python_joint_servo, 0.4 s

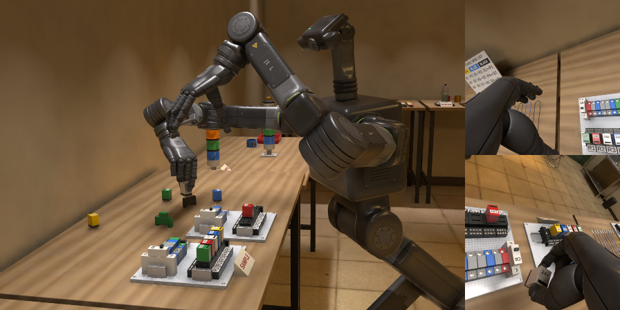R joints 98 32 -82 85 122 -79 -59, 474 -64 139, 0 0 -100, -37 93 0, 14, tips 15 25 124, 15 62 125, 7 45 62, -11 43 56, -22 42 51. L joints 104 45 -50 103 73 -111 48, 485 229 338, 0 0 -100, -100 0 0, 96, tips 15 12 123, 21 -106 124, 4 -106 125, -13 -107 122, -28 -104 102. Torso joints 223. Base. Camera 682 1289 502, -24 -95 -20, -97 25 -3
right.servo_j([1.706, 0.556, -1.436, 1.476, 2.131, -1.378, -1.037])
right.gripper.move(0.014)
right.move_thumb(0.015, 0.025, 0.124)
right.move_index(0.015, 0.062, 0.125)
right.move_middle(0.007, 0.045, 0.062)
right.move_ring(-0.011, 0.043, 0.056)
right.move_little(-0.022, 0.042, 0.051)
left.servo_j([1.817, 0.785, -0.873, 1.795, 1.278, -1.945, 0.831])
left.gripper.move(0.096)
left.move_thumb(0.015, 0.012, 0.123)
left.move_index(0.021, -0.106, 0.124)
left.move_middle(0.004, -0.106, 0.125)
left.move_ring(-0.013, -0.107, 0.122)
left.move_little(-0.028, -0.104, 0.102)
torso.move(0.223)
base.move(0.000, 0.000, 0.000)

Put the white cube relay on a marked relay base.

right.servo_j([1.707, 0.551, -1.437, 1.473, 2.131, -1.378, -1.035])
right.gripper.move(0.000)
right.move_thumb(0.017, 0.040, 0.120)
right.move_index(0.017, 0.048, 0.120)
right.move_ring(-0.010, 0.043, 0.056)
right.move_little(-0.021, 0.042, 0.051)
left.servo_j([1.815, 0.789, -0.872, 1.793, 1.278, -1.943, 0.827])
base.move(-0.009, -0.018, -0.002)
